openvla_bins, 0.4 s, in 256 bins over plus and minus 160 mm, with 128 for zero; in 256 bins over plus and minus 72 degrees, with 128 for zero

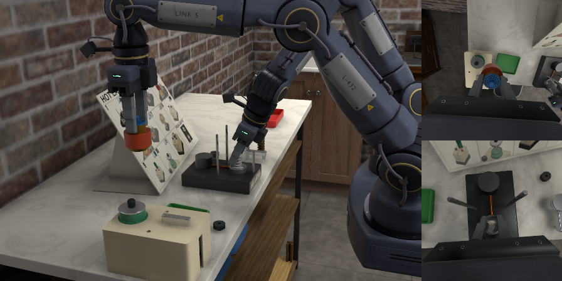R 64 49 1272, -37 81 45, 34 -33 88, 22. L -146 -34 937, 3 94 34, 34 -33 88, 35. Base. Camera 555, -3 -94 -34

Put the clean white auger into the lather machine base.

128 128 128 128 128 128 91 128 128 129 128 128 128 1 128 128 128
